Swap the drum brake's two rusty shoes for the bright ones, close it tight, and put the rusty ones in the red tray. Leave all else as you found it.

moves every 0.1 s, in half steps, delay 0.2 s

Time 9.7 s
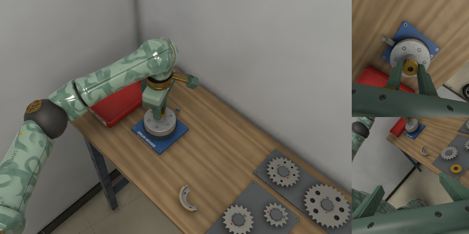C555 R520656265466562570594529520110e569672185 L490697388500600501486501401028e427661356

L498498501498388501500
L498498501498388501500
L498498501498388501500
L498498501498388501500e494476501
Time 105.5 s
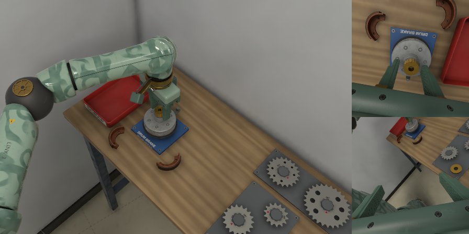C555 R520656266466562570594529520110e569672185 L490696388500600500421500562043e424643356

L499498498498390501500e503476497
L500498500498390501500
L500498500498390501500
L499500498499390503500
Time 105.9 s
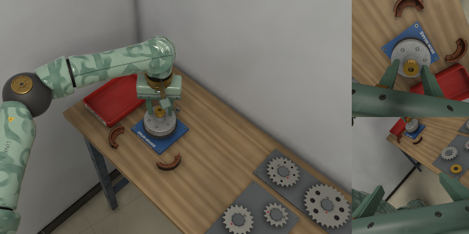C555 R520656265466562570594529520110e569672185 L490696388500600500402500482043e425638355

L499498498499390503500
L499498498498390501500
L500498500500398500500
L500498500500438500500
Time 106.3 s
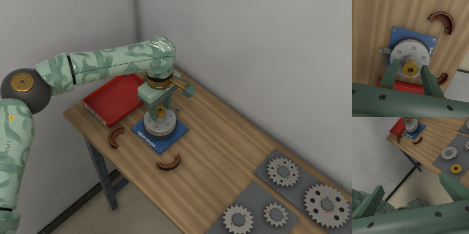C555 R520656265466562570594529520110e569672185 L490696388500600500448500415043e425635354

L499498498500480500500
hold
L498498501500500500500
hold
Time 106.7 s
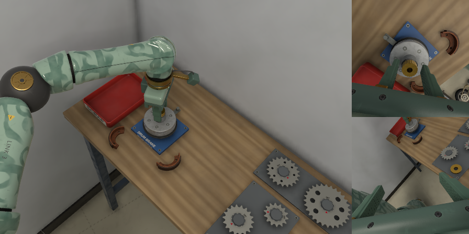C555 R520656266466562570594529520110e569672185 L490696388500600500474500404043e426633354

L499500498500500500460
L499500498500500500460
L499498498500500500471
L499498498
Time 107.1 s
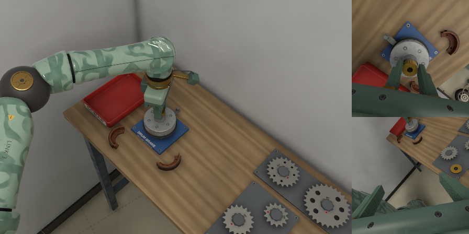C555 R520656266466562570594529520110e569672185 L490696388500600500474500403029e426633354

L499498498500508500500
L499498498500548500500e500502500
L499498498502588499500
L499498498502606499500
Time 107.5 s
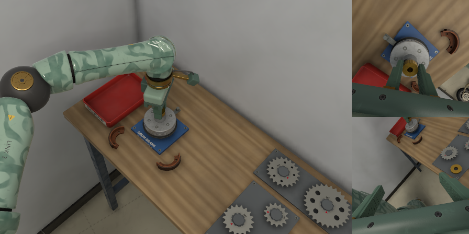C555 R520656266466562570594529520110e569672185 L490696388500600500451500413029e426634354

L498498501501608497500
L498498501501608497500
L500500500501608497500
L501500502503610497500
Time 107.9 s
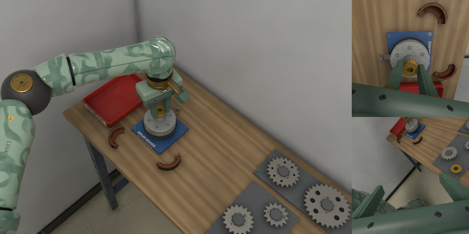C555 R520656265466562570594529520110e569672185 L490697387499600499403499478028e425638355

L501500502503610497500e494514502
L501500502503608497500
L503500501501608497500
L503500501500610496500
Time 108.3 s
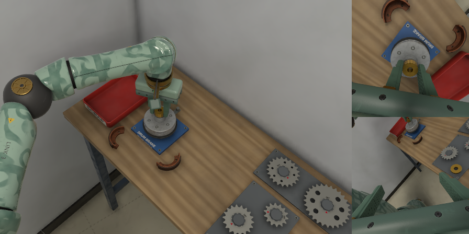C555 R520656265466562570594529520110e570673185 L489697388499600500412499548028e424642356

L503500501500610496500
L503500501500608496500
L504500500500608496500e498512501
L504500498500610496500
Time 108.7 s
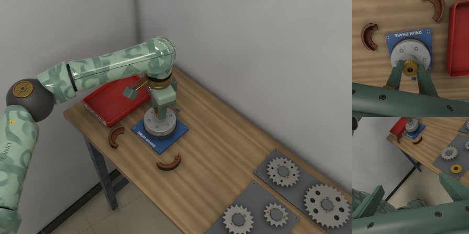C555 R520656265466562570594529520110e570673185 L489697388499600500487500599028e424646357

L504500498501610497500
L504500498501610497500
L503500497501608497500
L503500497501608497500
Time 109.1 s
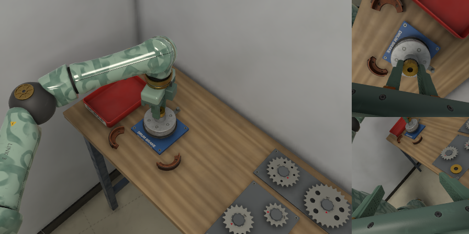C555 R520656266466562570594529520110e570673185 L489697388499600500557501582028e424649357

L503500497501610497500
L502500495500610496500
L502500495500610496500
L502500495501610497500e502514499
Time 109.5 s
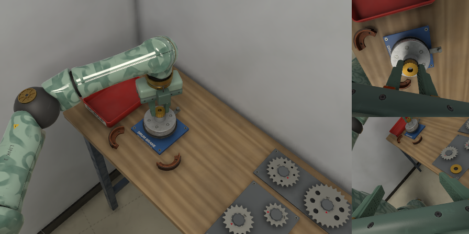C555 R520656266466562570594529520110e570673185 L490697388499600500600501503028e425653357

L500500496501610497500
L500500496501610497500
L500500496499610498500
L498500496499608498500
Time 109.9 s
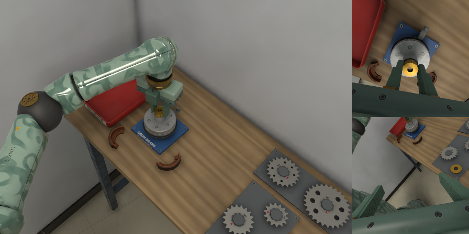C555 R520656266466562570594529520110e569672185 L490697388499600501576501435028e426657357

L498500496499608498500
L498500496499610498500
L497500497499602498500
L497500499499562498500
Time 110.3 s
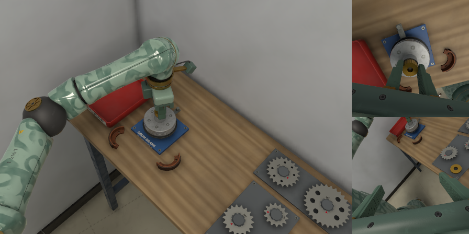C555 R520656265466562570594529520110e569672185 L490697388499600500503500400028e427661356

L497500499499522498500
hold
hold
L497500499500498500515
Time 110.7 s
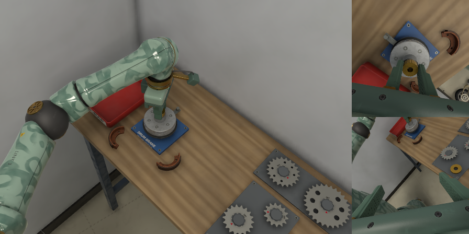C555 R520656265466562570594529520110e569672185 L490697388500600500474500403028e428663356

hold
hold
hold
L499498498500492500500
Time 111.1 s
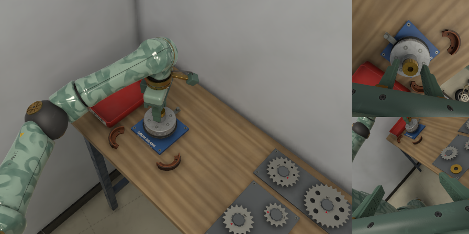C555 R520656266466562570594529520110e569672185 L490697388500600500475500403043e427663356

L499498498498456501500
L500498500498414501500
L500498500499396503500
L499498498499392503500
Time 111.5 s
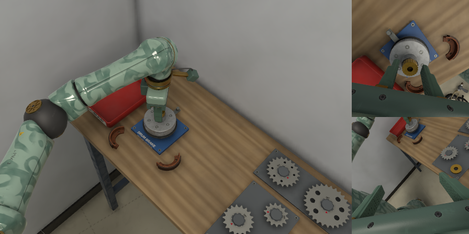C555 R520656266466562570594529520110e569672185 L490697388500600500519500402043e427661356

L499498498500390500500
L498498501500390500500
L498498501498392501500
L499498498498392501500e492474501
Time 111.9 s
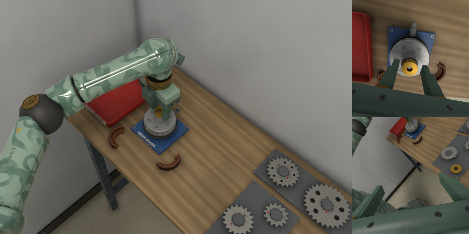C555 R520656266466562570594529520110e569672185 L490697388500600500580500440043e426657357

L499500498499392503500
L499498498499390503500
L500498500498390501500
L500498500500392500500
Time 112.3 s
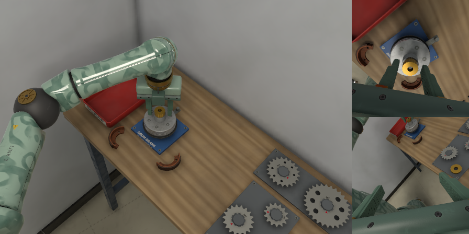C555 R520656266466562570594529520110e570673185 L490697388500600500598500518043e425652357

L499498498498392501500
L499498498498392501500
L499498498499390503500
L499498498499390503500
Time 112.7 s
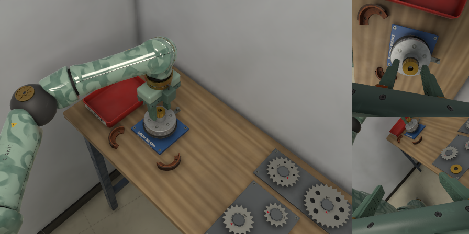C555 R520656266466562570594529520110e570673185 L490697388500600500553500585043e424649357

L500498500498392501500
L498500501498392501500
L500500500498390501500
L499498498498390501500e501476497
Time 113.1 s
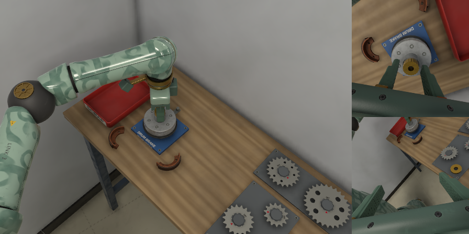C555 R520656266466562570594529520110e570673185 L490697388500600500472500596043e424646357

L499498498498392501500
L499496498498392501500
L499500498499392503500
L500498500499392503500
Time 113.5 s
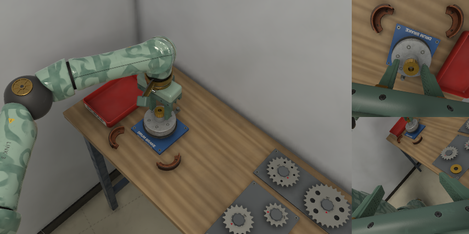C555 R520656265466562570594529520110e569672185 L490697388500600500410500544043e424642356

L500498500498390501500
L499498498500390500500
L499498498498392501500
L499498498498392501500e505476496
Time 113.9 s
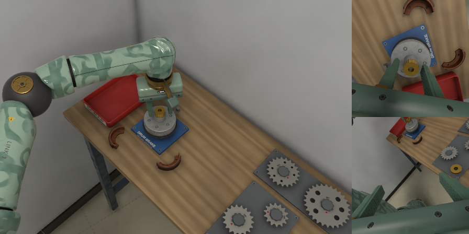C555 R520656266466562570594529520110e569672185 L490697388500600500407500462043e425638355

L500498500498392501500
L500498500499400503500
L500498500500440500500
L497498499500480500500
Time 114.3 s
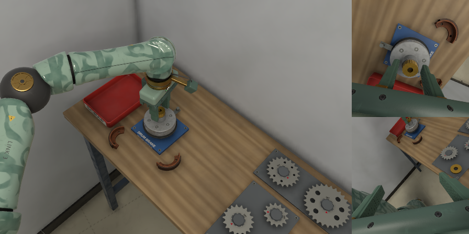C555 R520656266466562570594529520110e570673186 L490697388500600500463500407043e426634354

hold
hold
L500498500500500500460
L500498500500500500460
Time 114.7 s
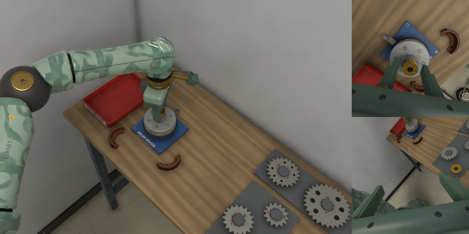C555 R520656266466562570594529520110e570673186 L490697388500600500472500404043e426633354

L499500498500502500468
hold
L499500498500508500500
L499500498502546499500
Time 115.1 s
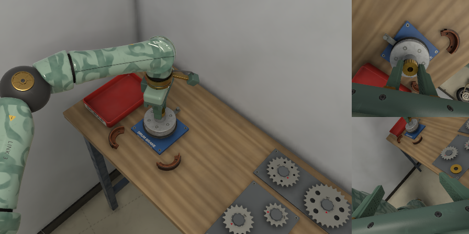C555 R520656266466562570594529520110e570673186 L490697388500600500471500404028e426633354

L499500498501588497500
L499500498501606497500
L500500500501608497500
L500500500503610497500e495516504
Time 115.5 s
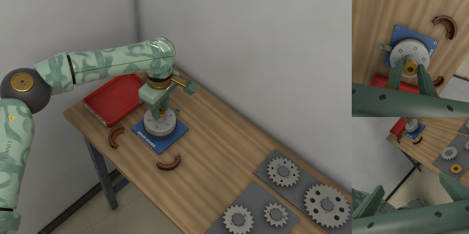C555 R520656266466562570594529520110e570673186 L490697388500600499425499434028e425637355

L500500500503610497500
L500500500503610497500
L500500500501608497500
L503500501501608497500
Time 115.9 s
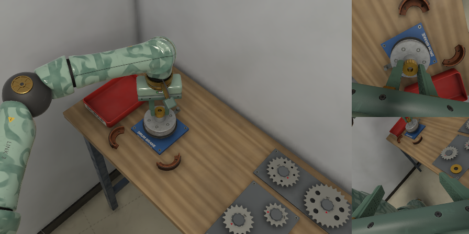C555 R520656265466562570594529520110e569673185 L490697388499600500401499511028e425640356

L503500501500610496500
L503500501500610496500e496512502
L502500499500608496500
L502500499500608496500
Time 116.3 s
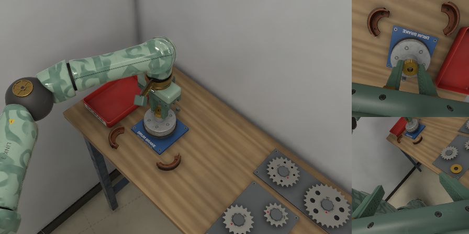C555 R520656265466562570594529520110e569673185 L489697388499600500442499581028e424644356

L502500499501610497500
L504500498501610497500
L504500498501610497500
L504500498501610497500
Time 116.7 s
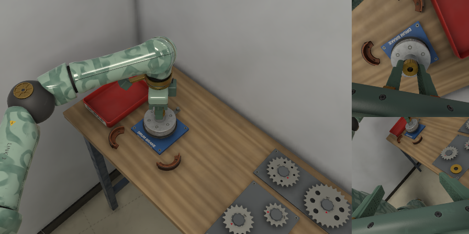C555 R520656266466562570594529520110e570673185 L489697388499600500521500598028e424648357

L503500497501610497500
L503500497500610496500e498512501
L503500497500610496500
L503500497501608497500
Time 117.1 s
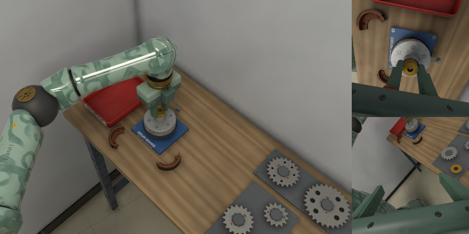C555 R520656266466562570594529520110e570673185 L490697388499600500591501541028e425651357

L501500497501608497500
L500500496500610496500
L500500496500610496500
L500500496501610497500
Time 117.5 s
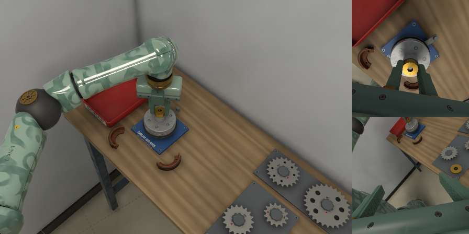C555 R520656266466562570594529520110e570673185 L490697388499600500595501470028e426655357

L500500496501610497500
L498500496501610497500
L498500496499610498500
L499500498499610498500
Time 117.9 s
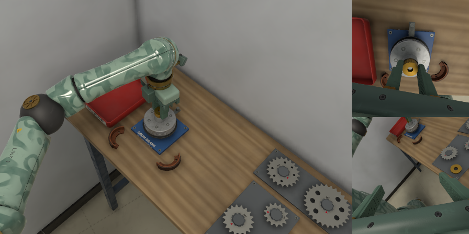C555 R520656266466562570594529520110e570673185 L490697388500600501541501409028e426659357

L499500498499602498500e504512498
L497500499499562498500
L497500499500520500500
hold
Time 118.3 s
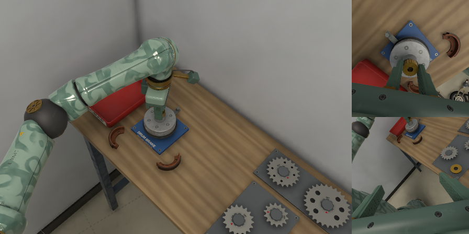C555 R520656265466562570594529520110e570673185 L490697388500600500474500403028e427662356

L497500499500500500500
hold
L497500499500500500515
hold
hold
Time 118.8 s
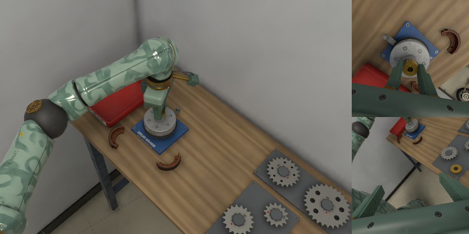C555 R520656265466562570594529520110e570673185 L490697388500600500472500404040e427662356

hold
L500498500500492500500
L500498500500454500500
L499498498500414500500
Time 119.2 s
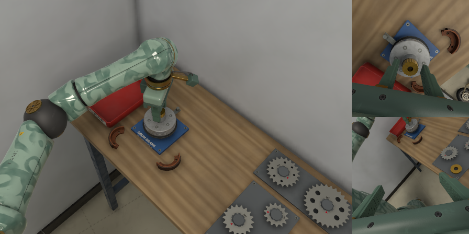C555 R520656266466562570594529520110e570673185 L490697388500600500475500403043e427662356

L499498498498396501500
L500498500498392501500
L500498500499390503500
L499498498498400501500
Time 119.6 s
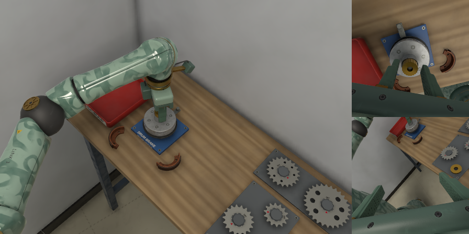C555 R520656266466562570594529520110e570673185 L490697388500600500546500411043e426658357

L499498498500438500500
hold
hold
hold
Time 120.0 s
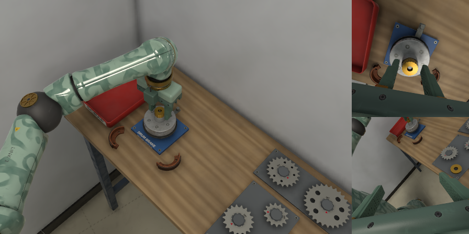C555 R520656266466562570594529520110e570673185 L490697388500600500582500443043e425656357

L500498500500500500460
L500498500500500500460
L499498498500500500460
L499498498500500500490
L499498498499524498490
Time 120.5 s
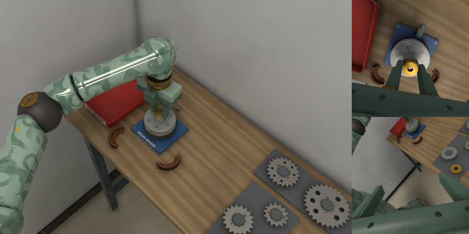C555 R520656266466562570594529520110e570673185 L490697388500600500582500443029e426656357

L499500498499566498490
L499500498502592499500
L499500498501600497500
L499500498499580498500
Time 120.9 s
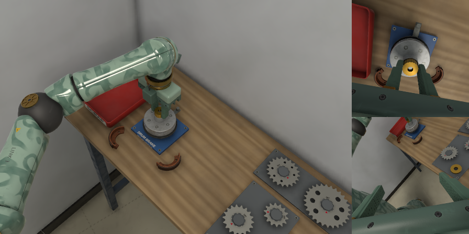C555 R520656266466562570594529520110e570673185 L490697388500600500560500420029e426658357

L499500498500540500500
L499500498500512500500
hold
hold
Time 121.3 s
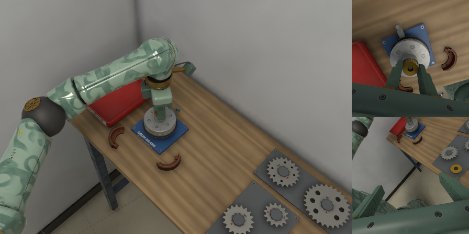C555 R520656266466562570594529520110e570673185 L490697388500600500519500402029e427660357

L499500498499502498514
hold
L500500500500500500500
L500498500
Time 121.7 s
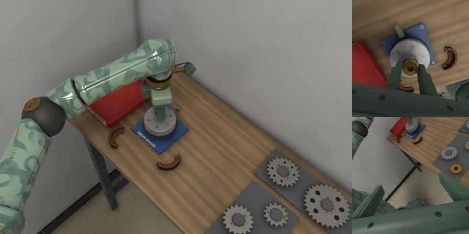C555 R520656266466562570594529520110e570673185 L490697388500600500518500402043e426660357

hold
hold
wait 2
L499476498
L499454494501500497500
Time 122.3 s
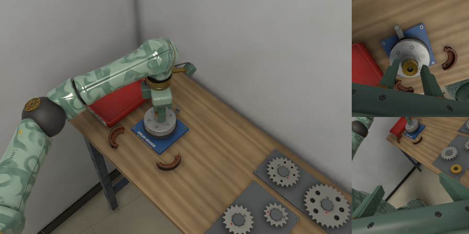C555 R520656266466562570594529520110e570673185 L490697388500600500518500402043e427660357

L503456481504496489500
L506470469509492481500
L511490450513490470500
L514508435516488462527
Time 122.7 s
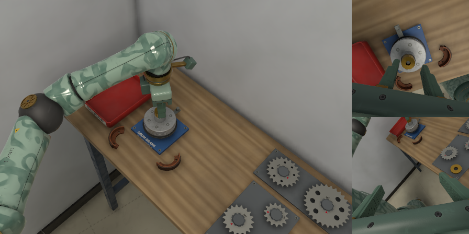C555 R520656265466562570594529520110e570673185 L491690385506600503520502402043e422658357

L516520430517486458500e413526490
L516526430515484454500
L516530430514486452500
L515536433514488452500
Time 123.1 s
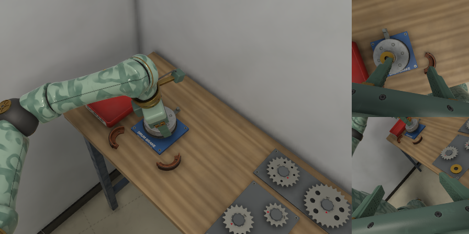C555 R520656266465562570594529520110e569673185 L494692372533593517531506405070e404663355

L514542442513488453500
L512546451511490456500
L507546466508494468500
L505540481503498481500
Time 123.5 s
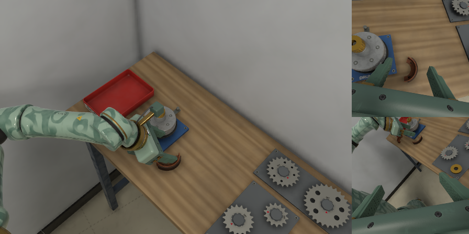C555 R520656265466562570594529520110e569673185 L497700358561573531542503409070e391667351

L501522493
L499506498
hold
hold
